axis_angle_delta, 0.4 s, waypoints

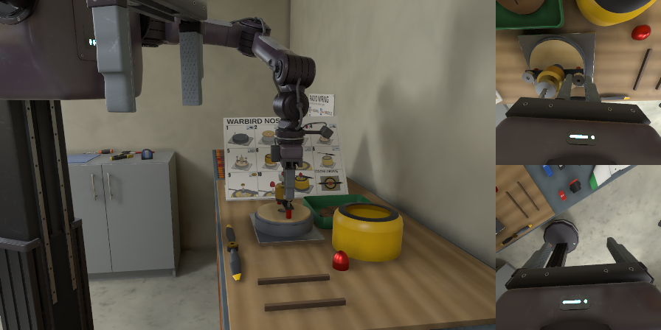R 421 -292 370, 0 0 -100, 0 -100 0, 110. L 445 219 131, 0 0 -100, 29 -96 0, 24. Base. Camera 592 -578 374, -29 93 -21, 95 30 -1

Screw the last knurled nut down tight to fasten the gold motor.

right position: 0.0 0.0 0.0; rotation: -0.24 -0.97 -0.11 0.1
left position: 0.0 0.0 -0.8; gripper: 1.0
base: 0.0 0.0 0.0
